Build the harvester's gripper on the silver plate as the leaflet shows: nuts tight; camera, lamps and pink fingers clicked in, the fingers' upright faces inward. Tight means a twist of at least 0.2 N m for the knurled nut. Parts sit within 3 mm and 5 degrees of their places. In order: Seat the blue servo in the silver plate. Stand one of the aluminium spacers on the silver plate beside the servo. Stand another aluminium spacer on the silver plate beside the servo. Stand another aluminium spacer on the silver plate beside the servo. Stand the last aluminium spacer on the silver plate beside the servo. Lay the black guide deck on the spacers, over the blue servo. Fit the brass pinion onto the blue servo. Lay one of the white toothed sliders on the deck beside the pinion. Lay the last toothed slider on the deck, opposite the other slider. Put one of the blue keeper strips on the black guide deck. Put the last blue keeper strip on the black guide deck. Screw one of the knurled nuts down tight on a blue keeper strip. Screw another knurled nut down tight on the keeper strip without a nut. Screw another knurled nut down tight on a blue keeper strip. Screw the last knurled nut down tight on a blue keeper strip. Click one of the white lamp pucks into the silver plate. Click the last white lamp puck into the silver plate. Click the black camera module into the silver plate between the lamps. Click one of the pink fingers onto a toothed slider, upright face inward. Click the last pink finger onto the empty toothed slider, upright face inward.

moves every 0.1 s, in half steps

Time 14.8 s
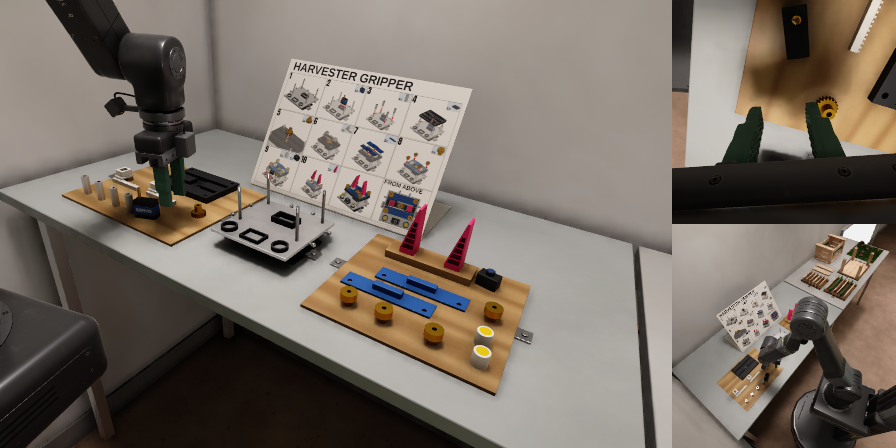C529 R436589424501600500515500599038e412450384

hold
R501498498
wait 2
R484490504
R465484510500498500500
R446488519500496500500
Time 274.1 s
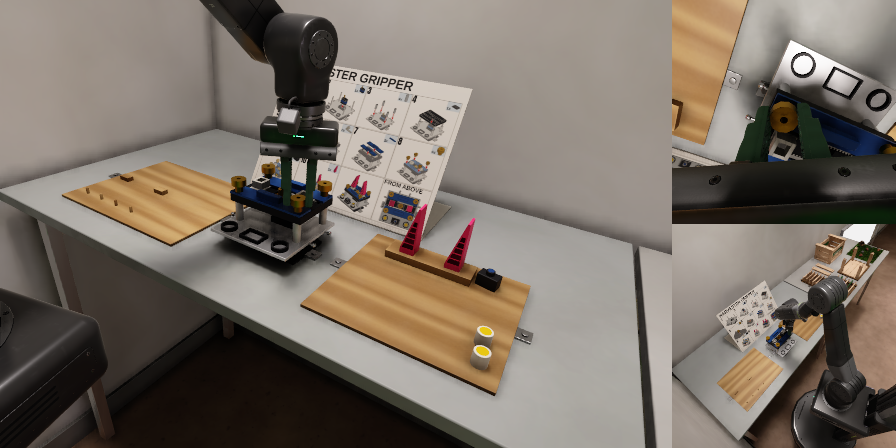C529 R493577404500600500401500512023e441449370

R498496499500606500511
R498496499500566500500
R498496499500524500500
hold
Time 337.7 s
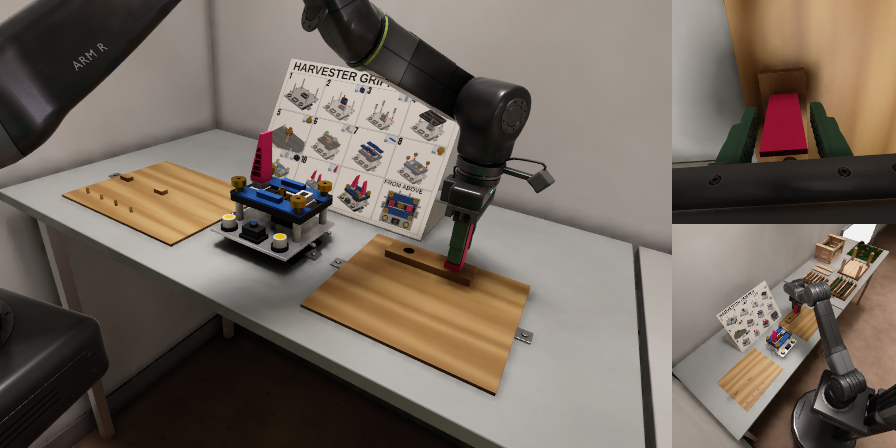C529 R559592398500600500449500414047e483485374

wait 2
R498498499500500500460
R498498499500500500460
R496498499500500500460
hold
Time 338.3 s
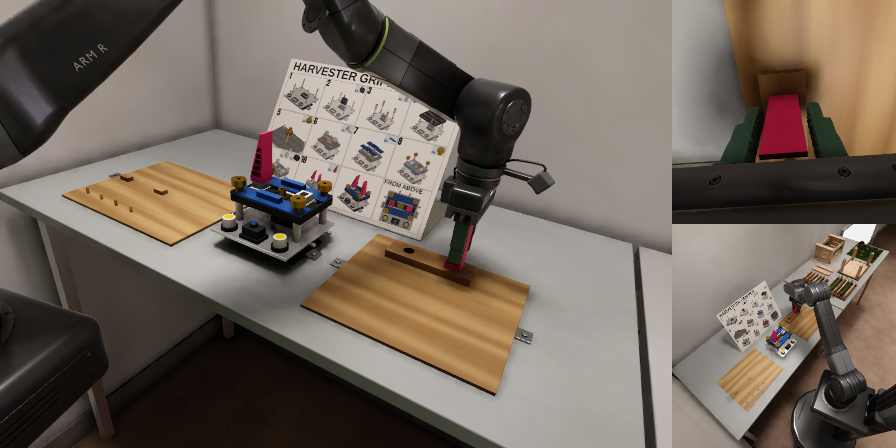C529 R559592398500600500449500414030e483486374

R498496499500500500470
hold
hold
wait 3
R496478499
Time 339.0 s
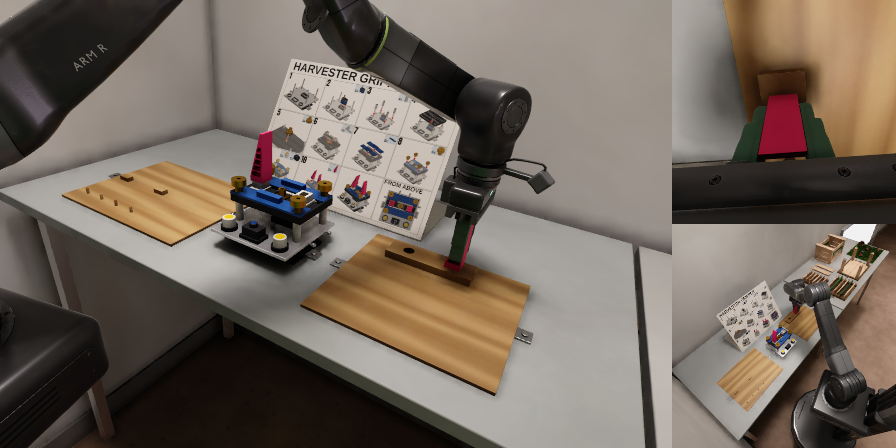C529 R559592398500600500449500414028e483486374

R494462500500498500500
R487460502500486500500
R480470502500474500500
R474474505500464500500
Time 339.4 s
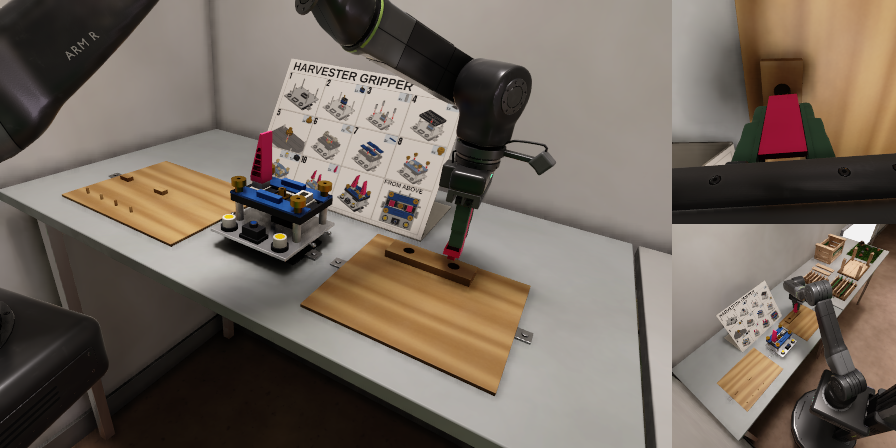C529 R557585399500600500458500409028e480481373

R469474507502456501500
R462474509500448500500
R458474508500442500500
R455474509500438500500
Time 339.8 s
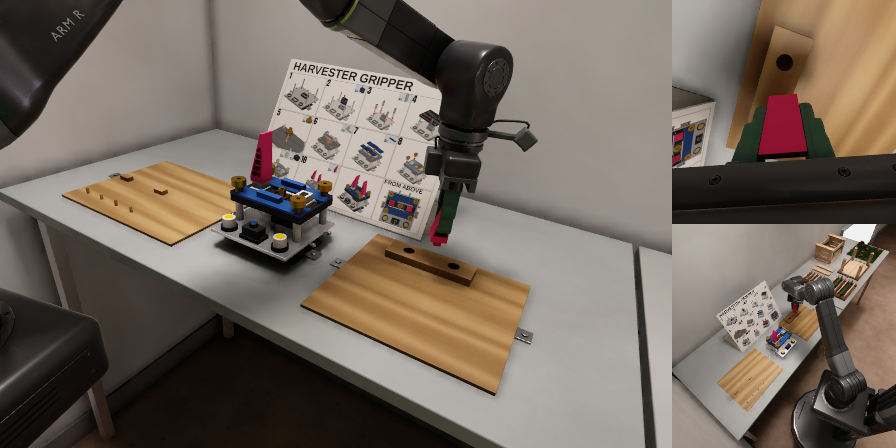C529 R550580401500600500494500400028e475474373

R453474511500436500500
R453474511500434500500
R453476511500434500500
R453478511500434500500
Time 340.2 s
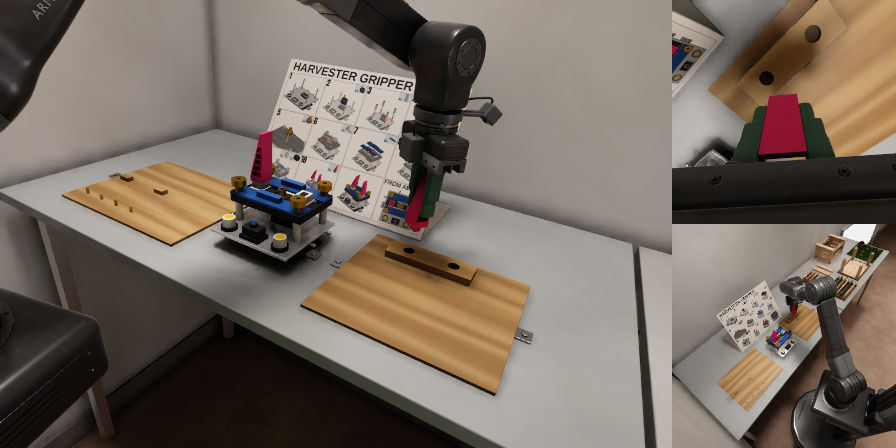C529 R540575403500600500542500409028e467467373

R451478510500434500500
R452480508500434500500
R453480511500434500500
R453480511500434500500
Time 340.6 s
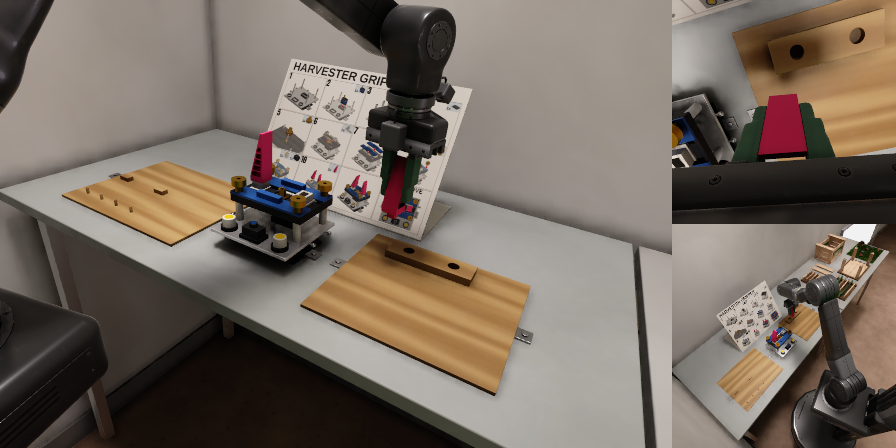C529 R530571406501600500580500440028e460461372

R453482511500434500500
R451484510500434500500
R451482510500434500500
R450482512500434500500
